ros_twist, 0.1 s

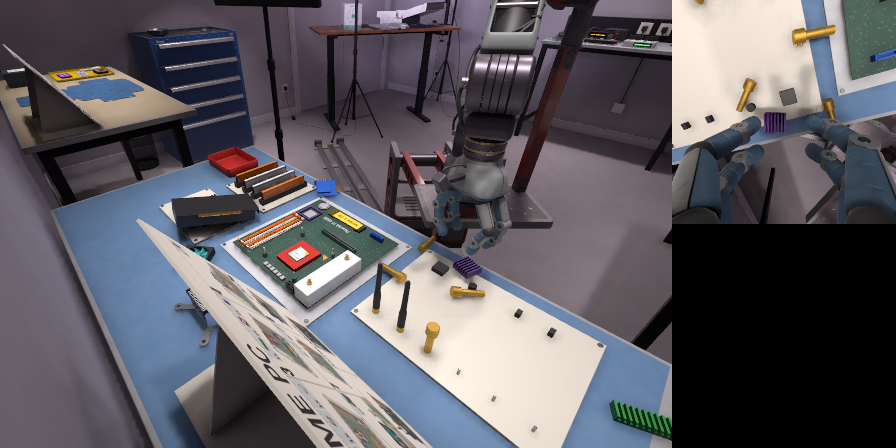R 687 -144 74, 5 2 -100, -87 -49 -6, 50, tips 19 -33 146, 18 33 147, -18 33 147, -18 -33 146. Base. Camera 1159 -365 439, -81 -1 -59, -1 100 -1

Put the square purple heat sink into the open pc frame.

twist: {linear: {x: 0.003, y: 0.075, z: -0.096}, angular: {x: 0.03, y: -0.02, z: -0.09}}
gripper: {position: 0.050}
thumb: {thumb_x: 0.000, thumb_y: 0.000, thumb_z: 0.000}
index: {index_x: 0.000, index_y: 0.000, index_z: 0.000}
middle: {middle_x: 0.000, middle_y: 0.000, middle_z: 0.000}
ring: {ring_x: 0.000, ring_y: 0.000, ring_z: 0.000}
cmd_vel: {linear: {x: 0.000, y: 0.000}, angular: {z: 0.00}}
